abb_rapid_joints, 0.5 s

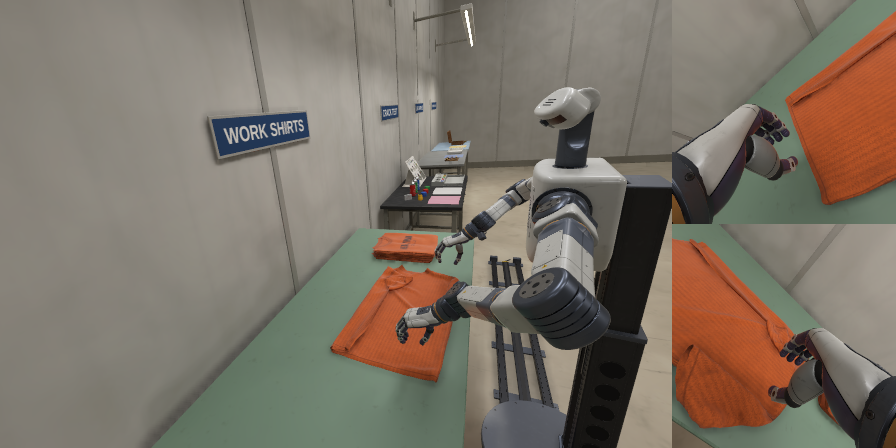R joints 34 65 -72 137 6 -59 68, 413 -179 146, 17 5 -98, 94 29 18, 50, tips 15 14 124, 21 79 125, 4 79 125, -12 80 122, -28 81 110. L joints 52 87 -95 133 -1 -48 93, 405 338 137, 17 1 -98, -98 -4 -17, 34, tips 15 -22 124, 21 -72 126, 4 -71 125, -13 -72 122, -27 -73 110. Torso joints 799. Base. Camera 161 1076 795, 51 -79 -33, -86 -51 -11
T_ROB_R: MoveAbsJ [33.8,65.2,-71.9,136.7,6.4,-58.9,68.4], vmax, fine, tool0;
T_ROB_R: g_MoveTo 50.2;
T_ROB_R: Set_thumb [14.9,14.2,124.3];
T_ROB_R: Set_index [21.1,79.4,125.5];
T_ROB_R: Set_middle [4.1,79.2,125.5];
T_ROB_R: Set_ring [-12.4,79.8,121.6];
T_ROB_R: Set_little [-27.6,81.4,109.6];
T_ROB_L: MoveAbsJ [51.6,87.1,-95.3,133.4,-0.8,-48.3,92.5], vmax, fine, tool0;
T_ROB_L: g_MoveTo 33.8;
T_ROB_L: Set_thumb [15.1,-22.5,124.4];
T_ROB_L: Set_index [20.6,-71.6,125.6];
T_ROB_L: Set_middle [4.1,-71.1,124.9];
T_ROB_L: Set_ring [-12.9,-71.8,122.0];
T_ROB_L: Set_little [-27.4,-73.4,109.5];
Set_torso [799.0];
Set_base [0.0,0.0,0.0];

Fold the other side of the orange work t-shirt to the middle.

T_ROB_R: MoveAbsJ [26.2,66.6,-75.1,135.5,-3.0,-52.8,69.7], vmax, fine, tool0;
T_ROB_R: g_MoveTo 50.1;
T_ROB_R: Set_thumb [15.0,13.8,124.3];
T_ROB_R: Set_index [21.0,79.4,125.4];
T_ROB_R: Set_middle [4.2,79.0,125.4];
T_ROB_R: Set_ring [-12.4,79.9,121.6];
T_ROB_R: Set_little [-27.6,81.6,109.6];
T_ROB_L: MoveAbsJ [43.4,87.1,-100.4,132.9,-16.6,-49.0,103.9], vmax, fine, tool0;
T_ROB_L: g_MoveTo 34.1;
T_ROB_L: Set_thumb [15.2,-22.3,124.4];
T_ROB_L: Set_index [20.6,-71.3,124.8];
T_ROB_L: Set_ring [-12.9,-71.9,121.9];
T_ROB_L: Set_little [-27.4,-73.6,109.5];
